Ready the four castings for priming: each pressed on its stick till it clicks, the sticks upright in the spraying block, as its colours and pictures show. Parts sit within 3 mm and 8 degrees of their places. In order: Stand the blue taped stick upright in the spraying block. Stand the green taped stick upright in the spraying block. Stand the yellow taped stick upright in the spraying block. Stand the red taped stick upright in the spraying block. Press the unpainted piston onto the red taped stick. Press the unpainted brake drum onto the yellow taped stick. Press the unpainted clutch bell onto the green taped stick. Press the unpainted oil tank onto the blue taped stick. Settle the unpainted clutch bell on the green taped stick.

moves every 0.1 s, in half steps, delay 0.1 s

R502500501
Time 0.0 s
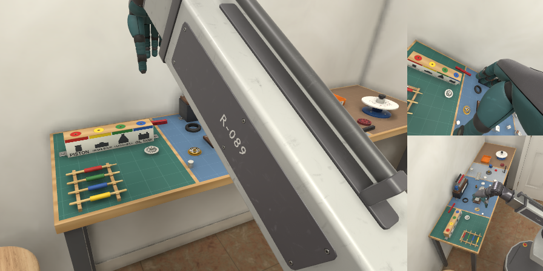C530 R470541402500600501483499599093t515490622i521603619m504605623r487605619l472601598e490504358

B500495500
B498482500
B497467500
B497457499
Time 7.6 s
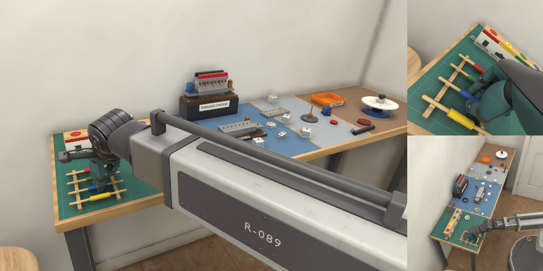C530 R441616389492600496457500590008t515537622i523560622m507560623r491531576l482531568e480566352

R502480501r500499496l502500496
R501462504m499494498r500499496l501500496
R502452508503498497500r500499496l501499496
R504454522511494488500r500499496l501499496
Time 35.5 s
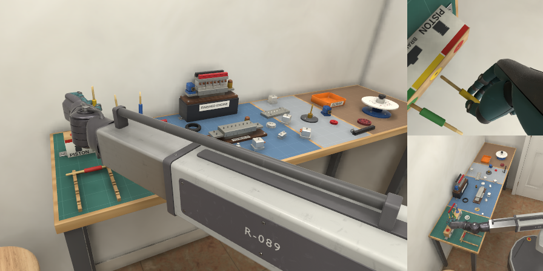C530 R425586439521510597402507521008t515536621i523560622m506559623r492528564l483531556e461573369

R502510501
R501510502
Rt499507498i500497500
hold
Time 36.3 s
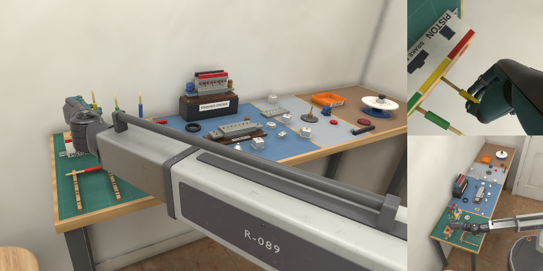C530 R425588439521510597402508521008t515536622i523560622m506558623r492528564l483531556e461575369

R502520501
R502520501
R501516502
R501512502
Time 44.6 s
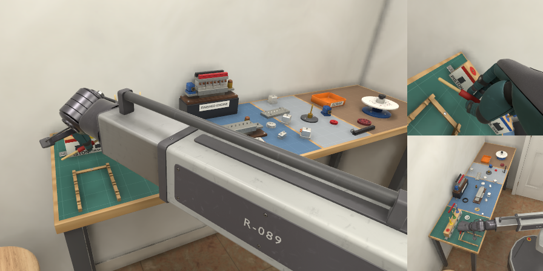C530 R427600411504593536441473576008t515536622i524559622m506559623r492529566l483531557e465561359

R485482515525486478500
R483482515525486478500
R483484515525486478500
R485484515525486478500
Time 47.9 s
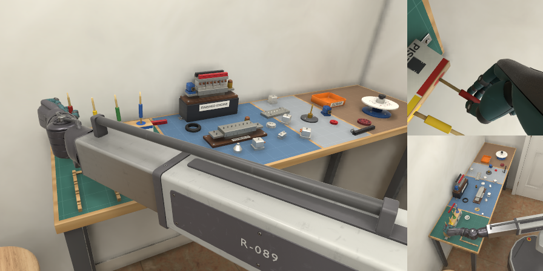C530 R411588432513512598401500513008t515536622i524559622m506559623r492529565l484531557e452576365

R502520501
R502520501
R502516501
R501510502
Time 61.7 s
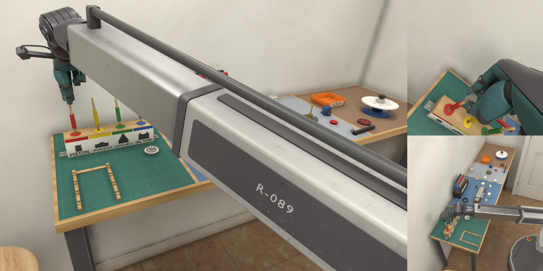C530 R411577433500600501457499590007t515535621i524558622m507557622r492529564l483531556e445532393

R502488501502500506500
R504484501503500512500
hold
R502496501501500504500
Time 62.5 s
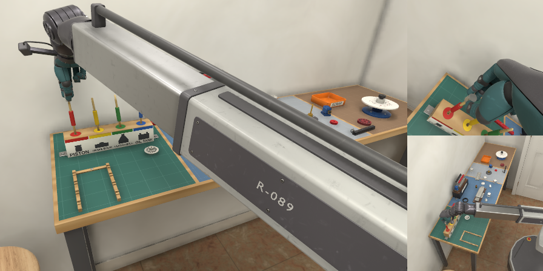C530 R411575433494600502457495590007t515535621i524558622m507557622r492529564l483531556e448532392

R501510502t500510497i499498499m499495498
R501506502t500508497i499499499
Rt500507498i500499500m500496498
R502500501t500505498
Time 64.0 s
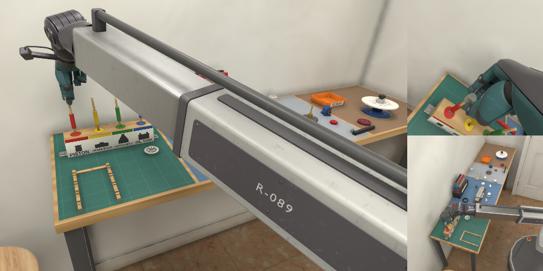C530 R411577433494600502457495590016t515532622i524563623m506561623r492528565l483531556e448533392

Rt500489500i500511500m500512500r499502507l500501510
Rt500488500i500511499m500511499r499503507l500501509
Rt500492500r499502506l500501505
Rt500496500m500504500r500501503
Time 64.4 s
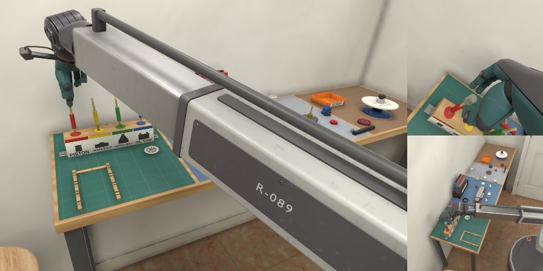C530 R411577433494600502457495590042t515519622i524576623m506576623r491530574l482532566e448533392

Rr500501503l500501502
Rl500501502
hold
Rl500500503
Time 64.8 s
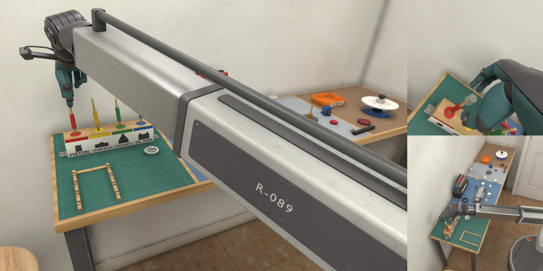C530 R411577433494600502457495590047t515516622i524578623m506579623r491532578l482533569e448533392

Rl500500501
Rl500500501
Rl500500501
R502498501
R502484501
R505468503
R519456507
R539454514499498498500
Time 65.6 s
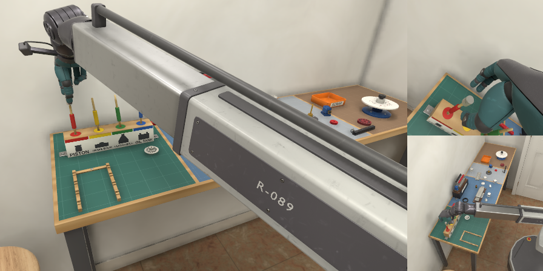C530 R412573433494600503457495590047t515516622i524578623m506579623r491532578l482532570e448530392

R569474524499494498500
R592496532500492500500
R601506534500492500500
R604508535499494498500
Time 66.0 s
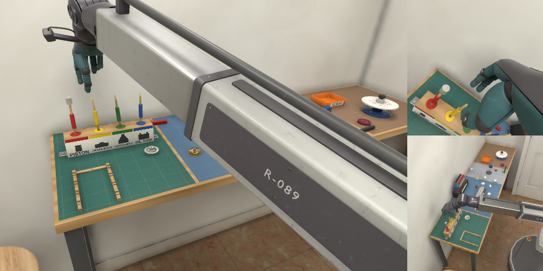C530 R428568439494600502453495588047t515516622i524578623m506579623r491532578l482532570e466526398

R604506535499494498500
R603506535499492498500
R602506536499492498500
R602506536499494498500
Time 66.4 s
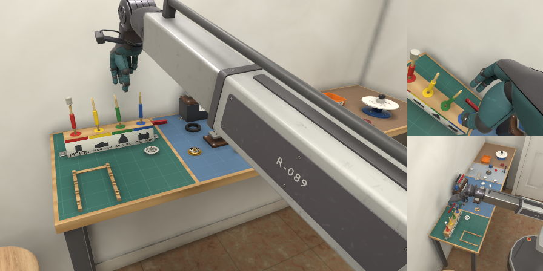C530 R448569446495600502448496586047t515516622i524578623m506579623r491532578l482532570e482527403

R604506535499494498500
R603508533498492499500
R604508535498492499500
R602506536499494498500
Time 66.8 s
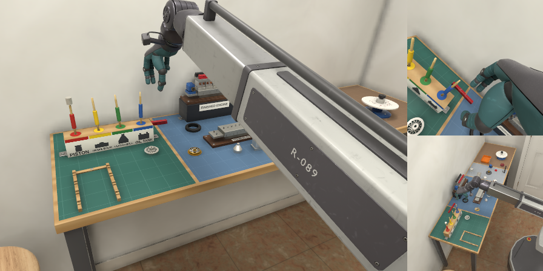C530 R471571453496600501444497582047t515516622i524578623m506579623r491532578l482532570e503528410

R604506535499494498500
R601506534500492500500
R602506536500492500500
R604508535499494498500
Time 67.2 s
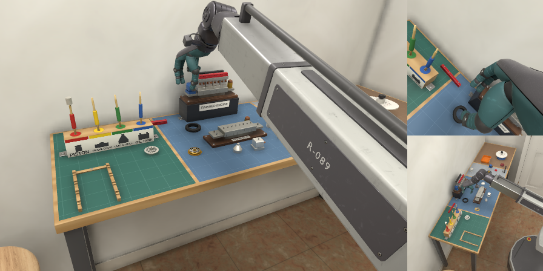C530 R494572461497600501439497579047t515516622i524578623m506579623r491532578l482532570e523529418

R601508534499494498500
R602506536499492498500
R604506535499492498500
R602506536499494498500
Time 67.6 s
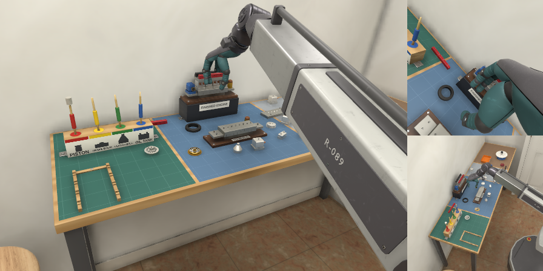C530 R516574468498600500434498575047t515516622i524578623m506579623r491532578l482532570e542530426

R601506534499494498500
R601508534499492498500
R604508535499492498500
R602510536499494498500
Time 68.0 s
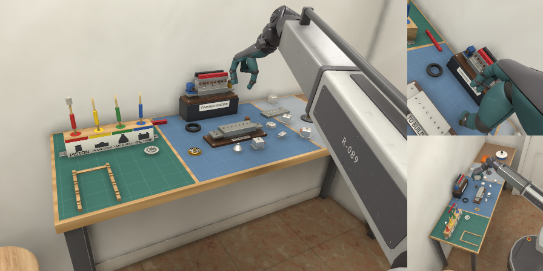C530 R539576476499600500430499572047t515516622i524578623m506579623r491532578l482532570e562531434

R597520533499494498500
R590534531499494498500
R576554524500494500500
R557576519
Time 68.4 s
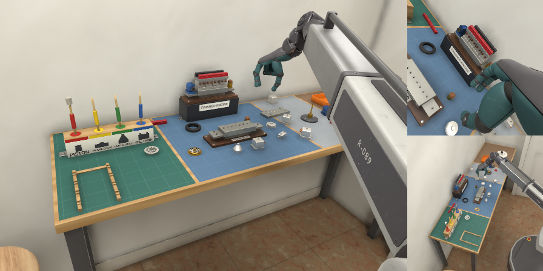C530 R561580483500600499427500568047t515516622i524578623m506579623r491532578l482532570e581535443

R532584512
R516582504501500498500
R504562501
R500540500
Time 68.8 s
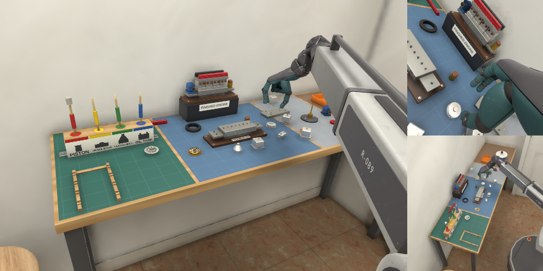C530 R569598486500600500425500567047t515516622i524578623m506579623r491532578l482532570e589550446

R498518501
R498504501
hold
hold
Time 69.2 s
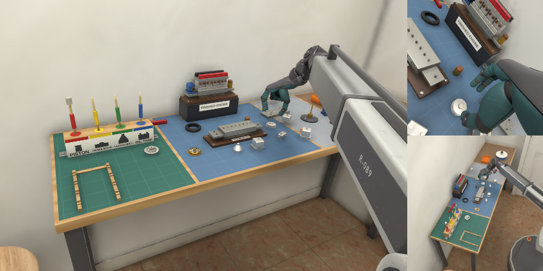C530 R569603486500600500425500567047t515516622i524578623m506579623r491532578l482532570e589555445

hold
hold
R499500498
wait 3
R501514504
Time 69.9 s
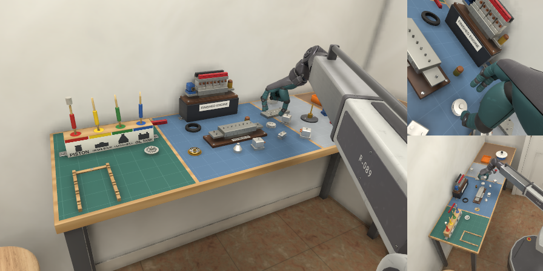C530 R569603485500600500425500567047t515516622i524578623m506579623r491532578l482532570e589555445

R502528506498498501500
R504538507
R504544505
R503542503
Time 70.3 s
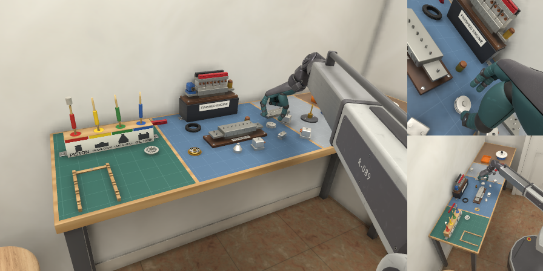C530 R570610486500600499425501566047t515516622i524578623m506579623r491532578l482532570e589559447

R501536502
R500524500
R500512500
R500506500
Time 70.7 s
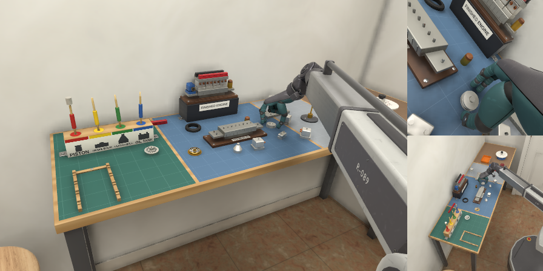C530 R570617487500600499425500566047t515516622i524578623m506579623r491532578l482532570e589566447

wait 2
Rt500503500i500497500m500496500
Rt500504500i500495500m500495500
Rm500495500
Rt500504500i500496500m500495500
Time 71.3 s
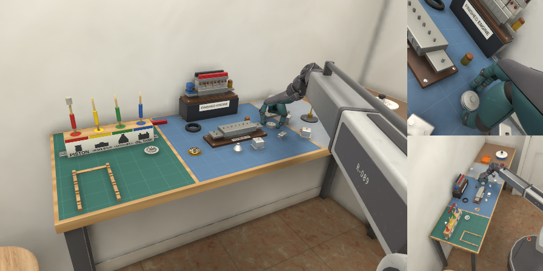C530 R570617487500600500425500566043t515519622i524576623m506577623r491532578l482532570e589567447

Ri500497500m500495500
Rt500503500i500497500m500494500
Rt500504500m500494500
Rt500504500i500498501m500494500
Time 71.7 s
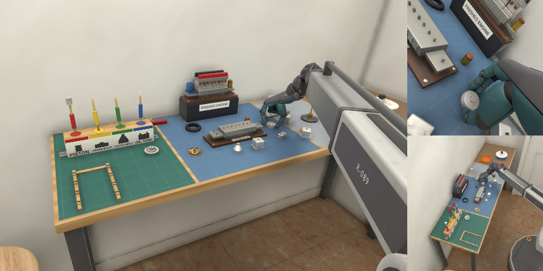C530 R570617487500600500425500566035t515522622i524571623m506572623r491532578l482532570e589567447

Rt500504500i500498501m500494500
Rt500499500i500496500m500496500
Rt500499500i500493500m500499500
Rt500502500i500496500m500497499
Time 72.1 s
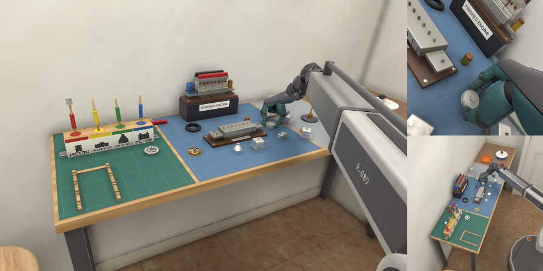C530 R570617487500600500425500566030t515524622i524569623m506569624r491532578l482532570e589567447

Rt501510498i499496499m500495498r500499498l501500499
Rt501516496i499494499m500492498r500499496l501499496
Rt502519494i499492498m500492497l502499496
Rt502518495r500499496l502499496
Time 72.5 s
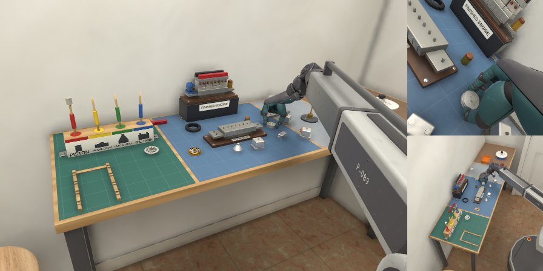C530 R570617487500600500425500566028t515524622i524567623m506567623r491531577l482532569e589567447

R500494500i498491498m499492497r500499496l502500496
R500478500t502516495r500499496l501499496
R500452500r500499496l501499496
R501428502i499490498m500492498r500499496l500499496
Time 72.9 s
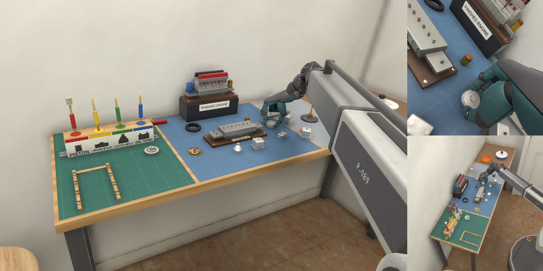C530 R570615487500600499425500566027t515525622i524567623m506567623r492530572l484531563e589565447

R501410502
R498400501r500499496l500500498
R489400497
R471406492500502500500r500500496l501501499
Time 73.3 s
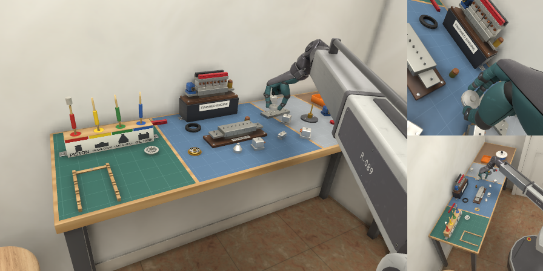C530 R570596487500600499425500566026t515525622i525567623m506566623r492529568l483530559e589548447

R448420486500506500500
R427440477500508500500
R413462473500508500500r500500497
R404480471500508500500
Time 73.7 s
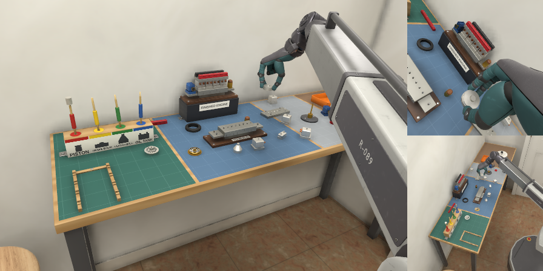C530 R558578483500600500427500569026t515525622i525566623m506566623r492529566l484531557e579533443

R402488470500508500500
R402492470501508502500
R402492470501508502500
R402492470500508500500
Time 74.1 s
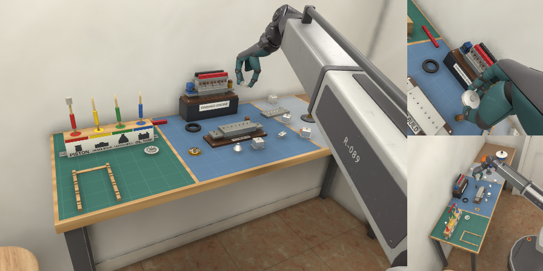C530 R537575476500600500432500573026t515525622i525566623m506566623r492529565l484531557e559530435

R401492468498508501500
R402492470498508501500
R402492470500508500500
R402490470501508502500
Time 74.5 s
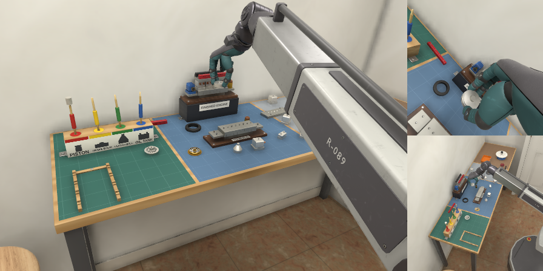C530 R514573469500600499437501578026t515525622i525566623m506566623r492529565l484531557e539529427

R404492469501508502500
R402492470500510500500
R402492470500510500500
R404492469500508500500
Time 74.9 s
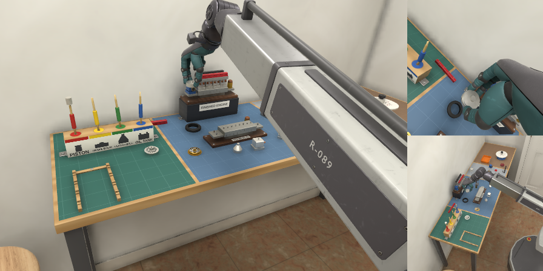C530 R492572462500600499443500582026t515525622i525566623m506566623r492529565l484531557e519528419

R402490470500508500500
R402490470501508502500
R404492469501508502500
R402492470500508500500
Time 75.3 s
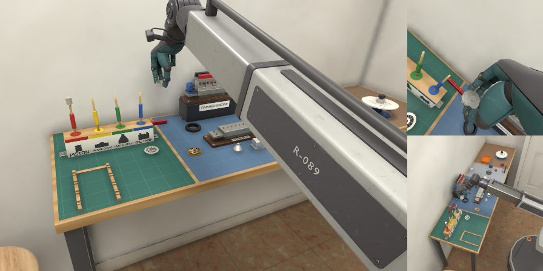C530 R467570454500600500449500586026t515525622i525566623m506566623r492529565l484531557e493526411

R404490471500508500500
R404490471501508502500
R409496472501508502500
R416504474500506500500
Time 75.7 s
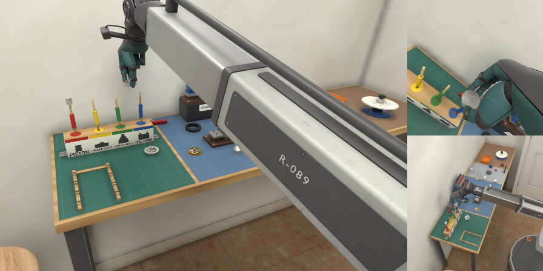C530 R448568448500600500454500589026t515525622i525566623m506566623r492529565l484531557e478524406

R434510479
R454514484
R473510491
R489504499
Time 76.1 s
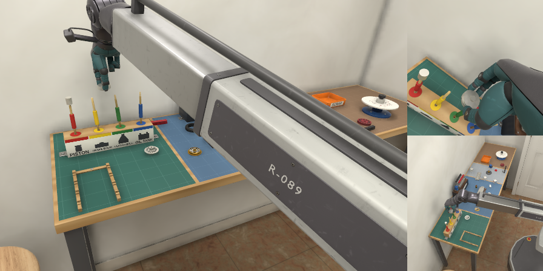C530 R432570443500600500456500590026t515525622i525566623m506566623r492529565l484531557e463526402

hold
hold
hold
R502498499500502500500
R493504496498502501500
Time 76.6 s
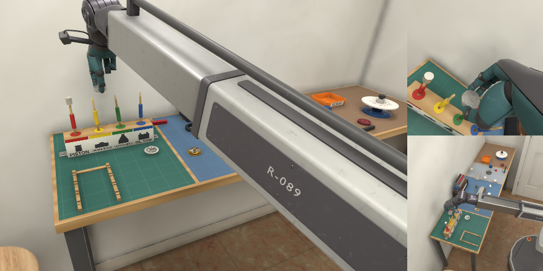C530 R431571443500600500456500590026t515525622i525566623m506566623r492529565l484531557e462526401

R476510490
R470514488
R478514490
R490512494
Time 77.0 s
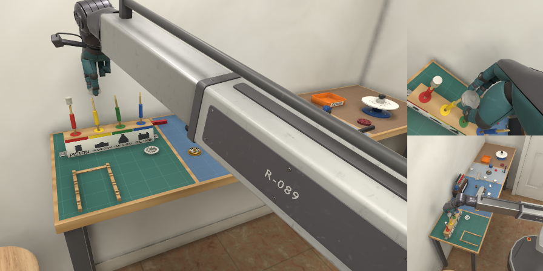C530 R426573441500600499457501590026t515525622i525566623m506566623r492529565l484531557e458528400

R498508501
R501506504
R502506506
R504506505
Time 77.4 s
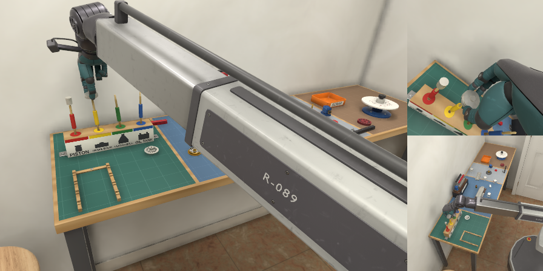C530 R424575440500600499457501590026t515525622i525566623m506566623r492529565l484531557e457530400

R503504503i497489498m500493498
R502502501
hold
hold
